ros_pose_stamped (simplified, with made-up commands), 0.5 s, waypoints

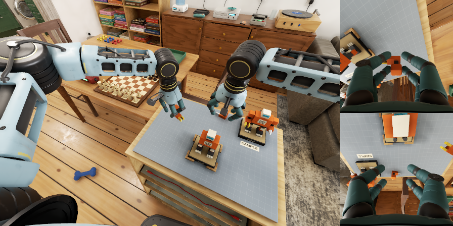R 510 -77 195, 20 -4 -98, 22 97 0, 45, tips 18 -31 131, 19 30 131, -19 31 131, -19 -31 131. L 514 114 143, 11 -8 -99, 61 79 0, 20, tips 18 18 131, 19 -18 131, -19 -19 131, -19 19 131. Base. Camera 128 21 575, 64 17 -75, 26 -97 0
right_pose: {position: {x: 0.5101, y: -0.0765, z: 0.1948}, orientation: {x: 0.111, y: 0.989, z: -0.010, w: 0.100}}
right_gripper: {position: 0.0455}
right_thumb: {thumb_x: 0.0182, thumb_y: -0.0312, thumb_z: 0.1311}
right_index: {index_x: 0.0186, index_y: 0.0305, index_z: 0.1310}
right_middle: {middle_x: -0.0186, middle_y: 0.0307, middle_z: 0.1309}
right_ring: {ring_x: -0.0186, ring_y: -0.0306, ring_z: 0.1313}
left_pose: {position: {x: 0.5136, y: 0.1142, z: 0.1433}, orientation: {x: 0.323, y: 0.944, z: -0.021, w: 0.067}}
left_gripper: {position: 0.0198}
left_thumb: {thumb_x: 0.0183, thumb_y: 0.0179, thumb_z: 0.1309}
left_index: {index_x: 0.0186, index_y: -0.0181, index_z: 0.1309}
left_middle: {middle_x: -0.0186, middle_y: -0.0187, middle_z: 0.1312}
left_ring: {ring_x: -0.0186, ring_y: 0.0186, ring_z: 0.1311}
base: {forward: 0.0000, left: 0.0000, turn_left: 0.000}

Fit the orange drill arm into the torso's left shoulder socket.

right_pose: {position: {x: 0.6277, y: -0.1210, z: 0.1146}, orientation: {x: 0.146, y: 0.975, z: -0.023, w: 0.168}}
right_gripper: {position: 0.0463}
right_thumb: {thumb_x: 0.0183, thumb_y: -0.0315, thumb_z: 0.1311}
right_index: {index_x: 0.0186, index_y: 0.0314, index_z: 0.1311}
right_middle: {middle_x: -0.0186, middle_y: 0.0312, middle_z: 0.1309}
right_ring: {ring_x: -0.0186, ring_y: -0.0312, ring_z: 0.1314}
left_pose: {position: {x: 0.4561, y: 0.0445, z: 0.1406}, orientation: {x: 0.718, y: 0.692, z: -0.046, w: 0.050}}
left_gripper: {position: 0.0201}
left_thumb: {thumb_x: 0.0183, thumb_y: 0.0188, thumb_z: 0.1312}
left_index: {index_x: 0.0186, index_y: -0.0179, index_z: 0.1309}
left_middle: {middle_x: -0.0186, middle_y: -0.0047, middle_z: 0.1273}
left_ring: {ring_x: -0.0186, ring_y: 0.0056, ring_z: 0.1271}
base: {forward: -0.0001, left: 0.0001, turn_left: 0.000}
